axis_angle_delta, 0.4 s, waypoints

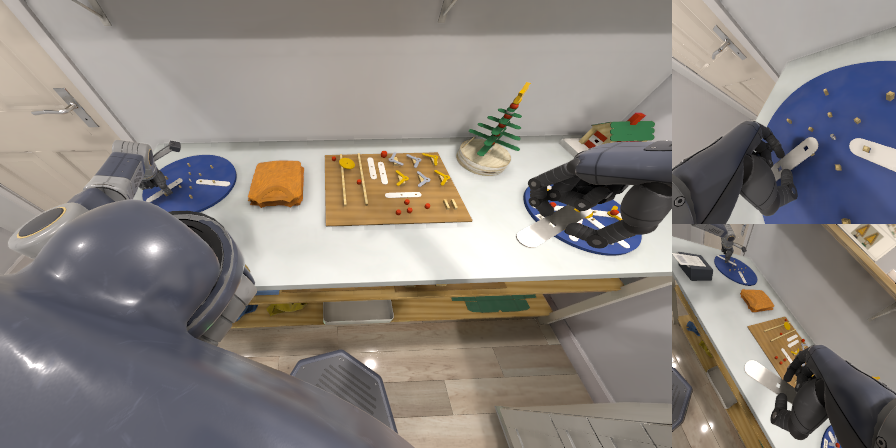R 393 -106 351, 0 0 -100, 50 87 0, 10, tips 17 29 107, 18 63 108, 6 45 64, -10 42 58, -22 42 53. L 257 840 28, 0 1 -100, -12 -99 -1, 9, tips 18 -30 107, 18 -63 108, 6 -45 64, -10 -42 57, -22 -41 52. Base. Head 32 53. Camera 95 41 584, 51 32 -80, 53 -85 0

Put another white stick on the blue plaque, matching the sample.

right position: 0.0 0.0 0.0; gripper: 0.0; thumb: 0.0 0.3 -0.2; index: 0.1 -0.5 -0.2; middle: 0.0 0.0 0.0; ring: 0.0 0.0 0.0; little: 0.0 0.0 0.0
left position: -0.1 0.0 -1.2; rotation: 0.21 0.75 -0.62 1.2; gripper: 0.0; thumb: 0.0 -0.3 -0.1; index: 0.1 0.5 -0.2; middle: 0.0 0.0 0.0; ring: 0.0 0.0 0.0; little: 0.0 0.0 0.0
base: 0.0 0.0 0.0
